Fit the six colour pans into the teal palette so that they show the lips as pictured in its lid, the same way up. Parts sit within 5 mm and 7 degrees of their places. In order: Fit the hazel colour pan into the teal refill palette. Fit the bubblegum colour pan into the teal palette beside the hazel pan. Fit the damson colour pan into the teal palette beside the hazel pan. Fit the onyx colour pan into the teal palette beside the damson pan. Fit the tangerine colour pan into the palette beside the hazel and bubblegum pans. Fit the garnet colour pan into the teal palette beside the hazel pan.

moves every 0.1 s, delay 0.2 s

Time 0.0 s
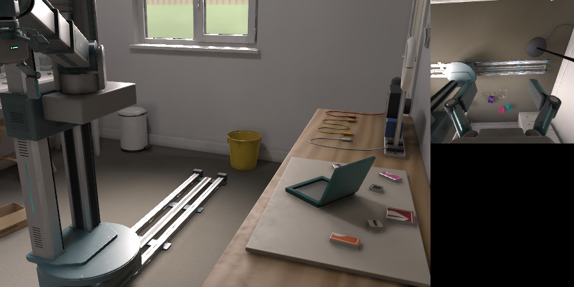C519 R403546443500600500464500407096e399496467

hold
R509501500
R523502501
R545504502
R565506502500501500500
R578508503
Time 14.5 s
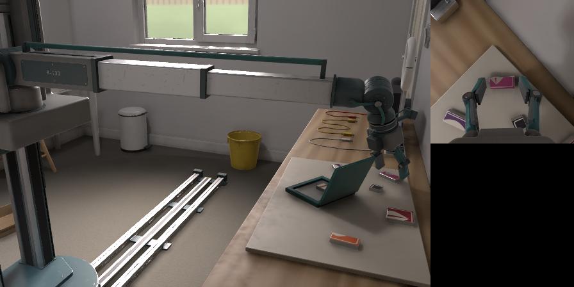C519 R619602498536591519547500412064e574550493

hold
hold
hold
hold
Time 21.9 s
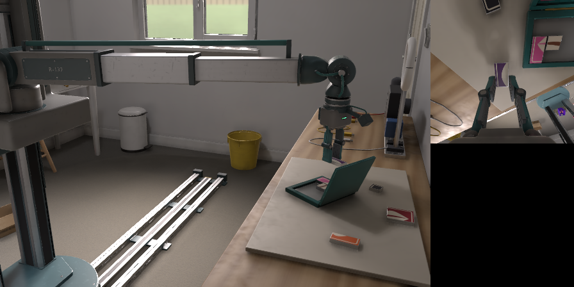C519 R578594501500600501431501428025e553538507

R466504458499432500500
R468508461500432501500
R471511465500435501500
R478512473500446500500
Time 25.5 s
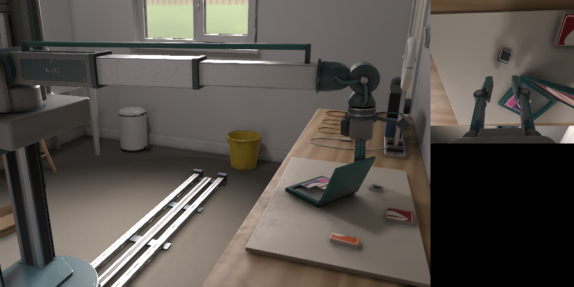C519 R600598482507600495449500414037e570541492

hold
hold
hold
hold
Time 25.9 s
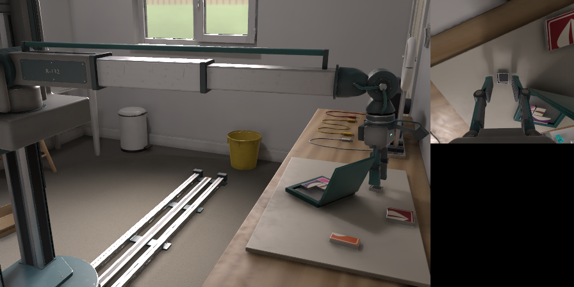C519 R603599480508599493437500422037e575543490

R499507500500502500500
R498513500500503500500
R498514500
R499509500500501500484
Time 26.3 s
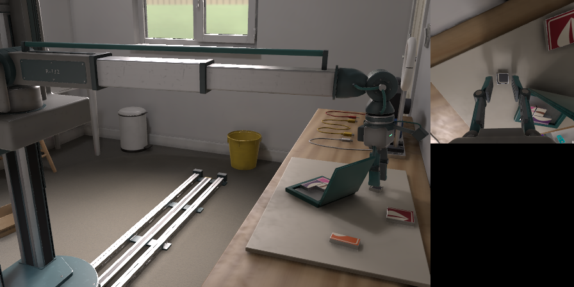C519 R603601480508599493436500423037e574544490

hold
hold
hold
R499498500
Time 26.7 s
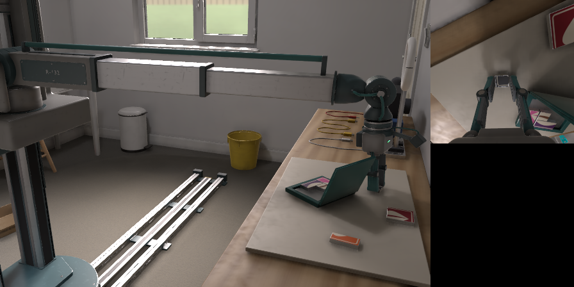C519 R602603480508599493435500424026e574546490

R497486501500498500500
R491473503500492500494
R470466510500474500500
R447470515500454500500
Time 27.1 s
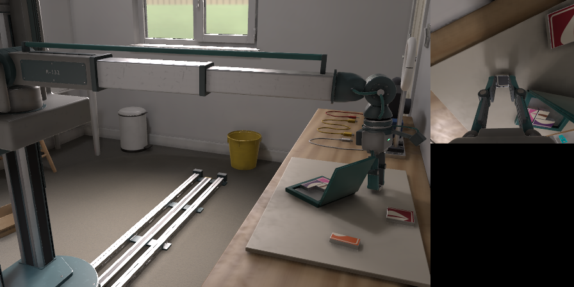C519 R602600480508599493437500422025e573543491

R427483508500440500500
R419496496500435500500
R417508484500437500500
R421515478500441500500
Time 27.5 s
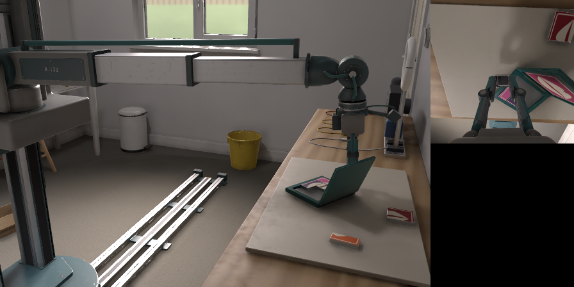C519 R580592482511599499493500400025e550536490

R435516480500453501500
R453515485500465501500
R475510491500480501500
R489506496
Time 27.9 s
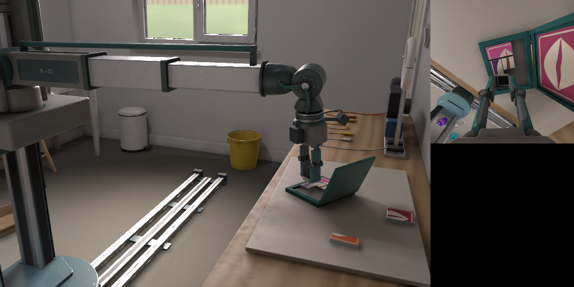C519 R557597475509599505550500414025e528541482

hold
hold
hold
hold
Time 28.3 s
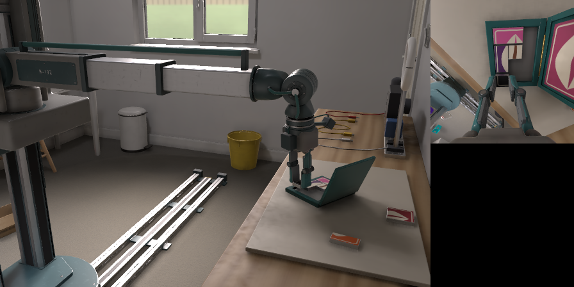C519 R554599474508599506557500418025e526542480

R500502500
R501504500500499500500
R500507500
R500507500
R500506500
R500503500500500500510
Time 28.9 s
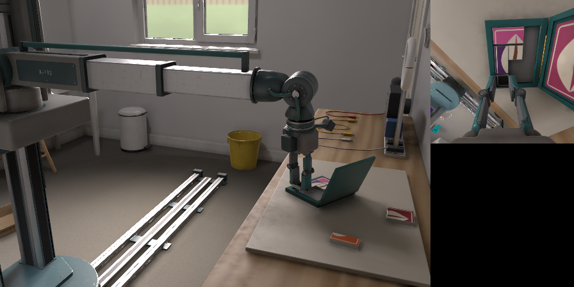C519 R554601474508599506558500419025e526544480

R500502500500500500507
hold
hold
R500498500500501500500
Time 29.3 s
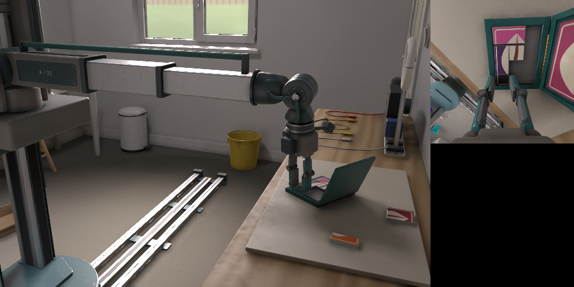C519 R554601474508599506558500419032e526545480

R500492499500503500500
R498486495500508500500
R492482482499526501500
R485482467499546502532
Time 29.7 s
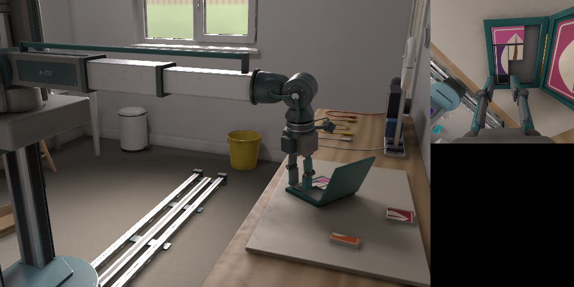C519 R554599474508599506555500417032e526543480

R481486454499561502500
R481490446500566502500
R484495442501568502500
R490499441501568503500
